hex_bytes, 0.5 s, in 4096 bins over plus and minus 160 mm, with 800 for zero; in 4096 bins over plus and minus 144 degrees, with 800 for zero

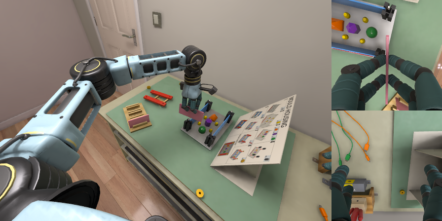R 473 330 104, 0 100 0, -76 0 65, 112, tips 19 -66 131, 19 66 131, -19 66 131, -19 -66 131. L 113 400 408, 11 99 -7, -52 0 -85, 0, tips 19 7 130, 19 -6 131, -19 -6 131, -19 7 131. Base. Head 27 45. Camera 604, 0 71 71, 100 0 0

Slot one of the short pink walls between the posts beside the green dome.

7FE7F78038008008000008008008008008008008008008008008008009A0787A5A7EE7FF889FFF800800800800800800800800800800800800800800800800800
